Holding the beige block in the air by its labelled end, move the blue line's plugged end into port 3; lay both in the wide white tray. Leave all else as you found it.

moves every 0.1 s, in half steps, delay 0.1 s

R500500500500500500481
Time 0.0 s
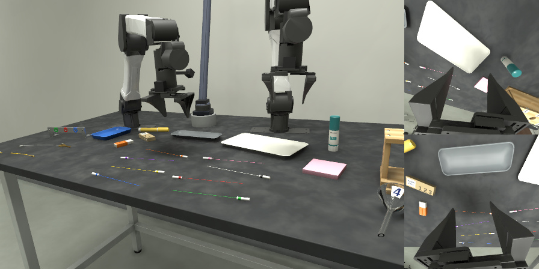C515 R479544472502600502595499469075 L557536449498600500595502468075

R492500498496492499500
R479498494492482498500
R456502500488460499500
R430510514485436500500
R403512527482412499500
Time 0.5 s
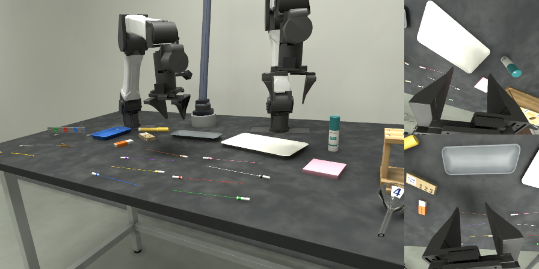C515 R476546473501600503597500476056 L557536449498600500595502468075

R385518539482392499500
R380526543482386499500
R384534542483388501500
R403534535485402502500
R425528523487424501500
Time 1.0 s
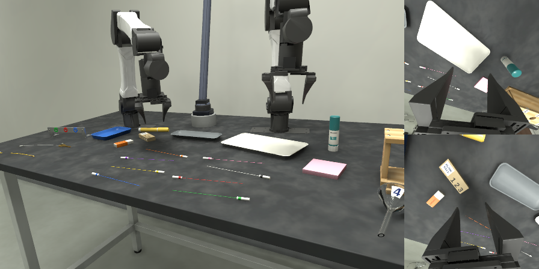C515 R456551486500600502596500529056 L557536449498600500595502468075

R450518507487446501500
hold
hold
hold
hold
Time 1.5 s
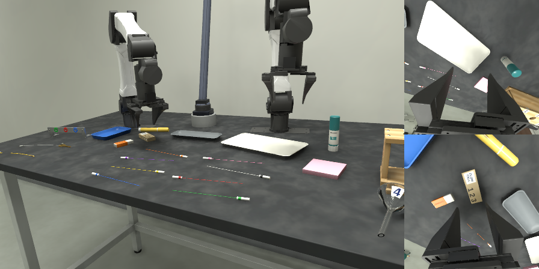C515 R449555490500600500585500553056 L557536449498600500595502468075

hold
R493500490492496500494
R502516492496492501500
R511536497498486499500
R518554503500482500500
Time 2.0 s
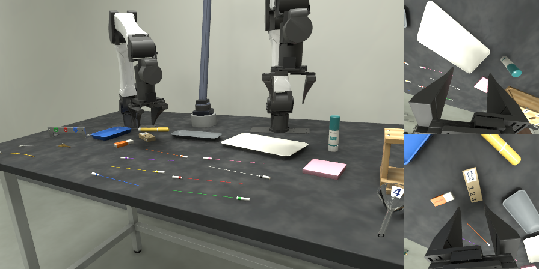C515 R450555489500600499584500555050 L557536449498600500595502468075

R519570507501480498500
R516574509502482501500
R509570505
R506554500501492498500
R505542497
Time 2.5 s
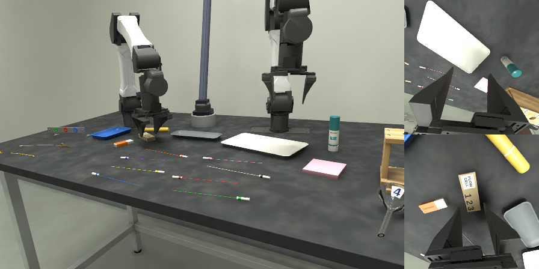C515 R452564492500600501579500561050 L557536449498600500595502468075

R503530497501496498500
R502524499
hold
R501518502502496501500
hold
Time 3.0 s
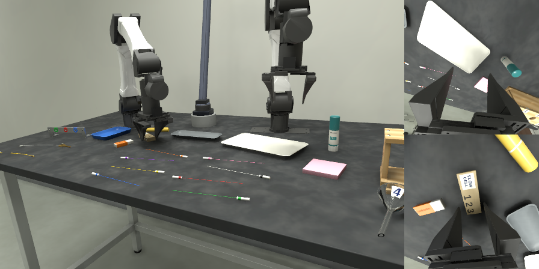C515 R452567491500600500579500561050 L557536449498600500595502468075

R501516504502496501460
R499516504502496501460
R499516504502496501460
R501516504502496501490
R501516504502496501490
R501516504502496501490
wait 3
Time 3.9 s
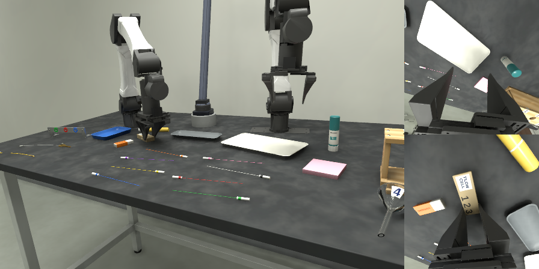C515 R452567491500600500579500561029 L557536449498600500595502468075

hold
R499484504
R499456504501496498500
R503440503499488498500
R508434500497478497500
R514448502493456494500
R515472513495434495500
R514488523497414497500
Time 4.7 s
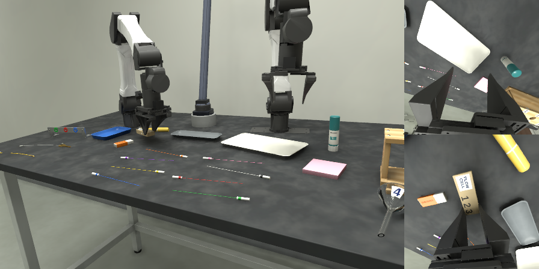C515 R453561490501600498573500568029 L557536449498600500595502468075

R515496529499400498500
R513500535498394499500
R516500532498392499500
R516500523497404497500
R517504515497422497500
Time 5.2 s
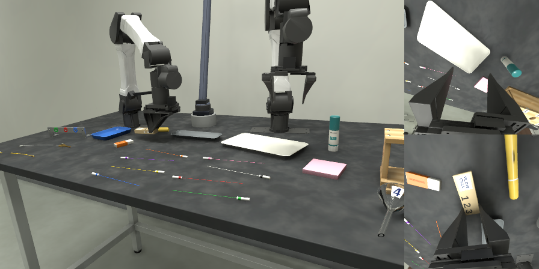C515 R456561496502600499528501596029 L557536449498600500595502468075

R512518510501444498500
R509534505502464499500
R506542502502478499500
R504546499502488499500
R503546503
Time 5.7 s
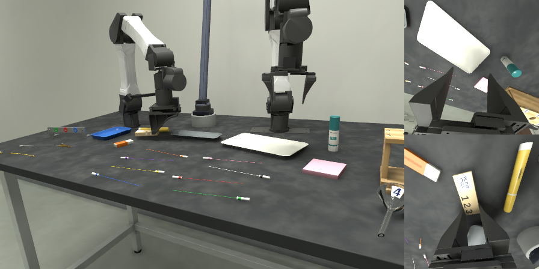C515 R457563498501600500502500600029 L557536449498600500595502468075

R503540505504494499500
hold
R505522504502496499512
hold
hold
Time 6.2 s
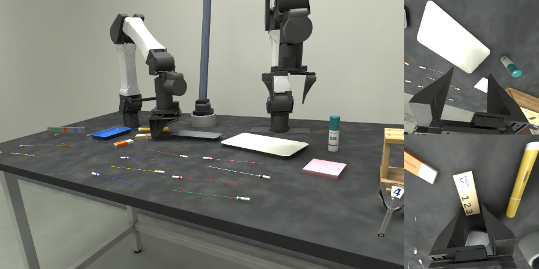C515 R457567498500600500500500600041 L557536449498600500595502468075

hold
R503516505
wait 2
R500484506 L482498484496490505467
R500452506 L461498468494476513500
R504428495504500495500 L434498453497456520500
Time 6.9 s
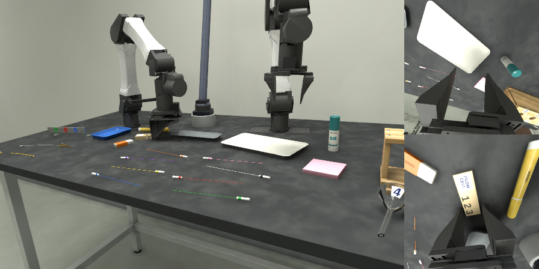C515 R457567498500600500501500600041 L557536449498600500595502469052

R511410476501504488500 L406498434499434527500
R521420439503512480500 L380498423503416532500
R521444410509520476485 L361496418511402536500
R514462377511526474500 L350494414516392538500
R507478357512530472500 L346492411522390539500
